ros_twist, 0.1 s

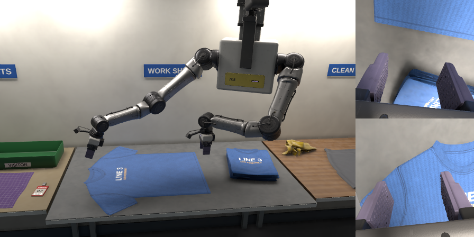R 490 -729 223, 14 -32 -94, -91 -41 0, 64. L 237 -166 216, 0 0 -100, -91 -41 0, 65. Base. Camera 1694 103 944, -90 -26 -35, -29 96 2

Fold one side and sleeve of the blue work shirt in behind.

right_twist: {linear: {x: -0.001, y: -0.002, z: -0.093}, angular: {x: 0.00, y: 0.00, z: 0.00}}
right_gripper: {position: 0.064}
left_twist: {linear: {x: 0.001, y: -0.003, z: -0.084}, angular: {x: 0.00, y: 0.00, z: 0.00}}
left_gripper: {position: 0.065}
cmd_vel: {linear: {x: 0.000, y: 0.000}, angular: {z: 0.00}}
